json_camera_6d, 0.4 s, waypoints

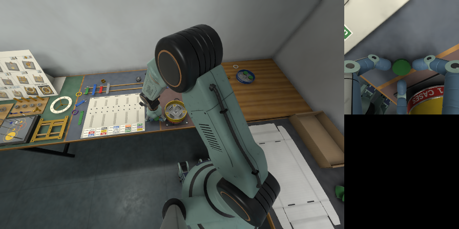R -106 25 772, 0 46 89, 84 -48 24, 42, tips 0 -29 133, 25 15 133, -25 15 133. Base. Head -6 63. Camera 1510, 0 -46 -89
{"arm": {"position": [-0.106, 0.025, 0.772], "rotation": [-0.537, -0.750, 0.385, 0.843, -0.478, 0.244], "gripper": 0.042, "thumb": [0.000, -0.029, 0.133], "index": [0.025, 0.015, 0.133], "middle": [-0.025, 0.015, 0.133]}, "base": [0.000, 0.000, 0.000], "head": [-0.105, 1.097]}

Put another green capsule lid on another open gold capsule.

{"arm": {"position": [-0.106, 0.032, 0.786], "rotation": [-0.538, -0.752, 0.381, 0.843, -0.479, 0.245], "gripper": 0.036, "thumb": [0.000, -0.024, 0.132], "index": [0.021, 0.013, 0.132], "middle": [-0.021, 0.013, 0.132]}, "base": [0.000, 0.000, 0.000], "head": [-0.105, 1.097]}
